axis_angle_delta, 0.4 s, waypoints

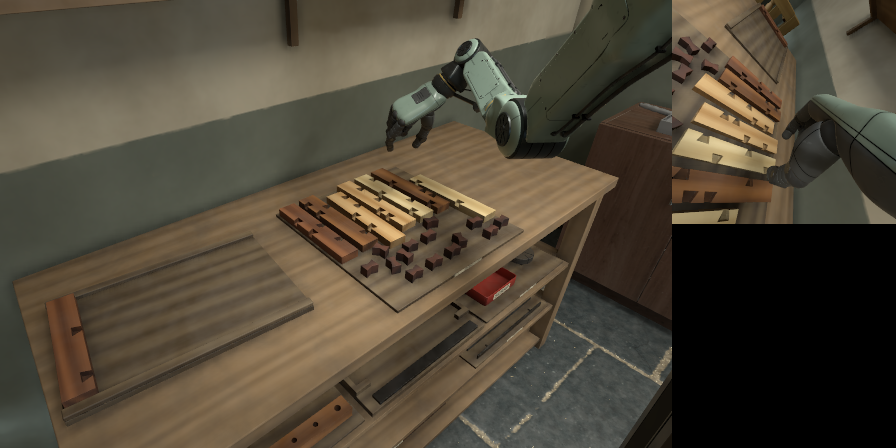R 614 -342 189, 32 -15 -93, 47 88 2, 36, tips 20 17 149, 20 91 150, 8 53 90, -14 48 80. Base. Camera 38 557 649, 56 -61 -56, -74 -67 0

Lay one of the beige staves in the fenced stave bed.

position: 2.0 -0.1 -2.2; rotation: -0.09 -0.31 0.95 18.5; gripper: 3.2; thumb: 0.0 0.4 0.0; index: 0.0 -0.2 0.0; middle: 0.0 0.0 0.1; ring: 0.0 0.0 -0.1
base: 0.0 0.0 0.0
